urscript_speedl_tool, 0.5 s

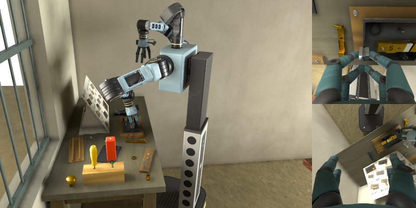R -76 407 1687, 0 100 0, -38 0 -92, 112, tips 19 -66 131, 19 66 131, -19 66 131, -19 -66 131. L -110 746 1378, 25 97 3, -13 0 99, 17, tips 19 17 130, 19 -17 131, -19 -5 130, -19 6 130. Base. Camera 830, 1 40 92, 100 -2 0

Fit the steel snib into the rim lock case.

speedl(in_tool([0.000, 0.000, 0.000, 0.00, 0.00, 0.00]), a=5) # right
rq_move(0) # right
set_thumb([0.000, 0.000, 0.000]) # right
set_index([0.000, 0.000, 0.000]) # right
set_middle([0.000, 0.000, 0.000]) # right
set_ring([0.000, 0.000, 0.000]) # right
speedl(in_tool([0.000, 0.001, 0.018, 0.00, -0.06, 0.00]), a=5) # left
rq_move(249) # left
set_thumb([0.000, 0.000, 0.000]) # left
set_index([0.000, 0.000, 0.000]) # left
set_middle([0.000, 0.000, 0.000]) # left
set_ring([0.000, 0.000, 0.000]) # left
set_base([0.000, 0.000, 0.000])
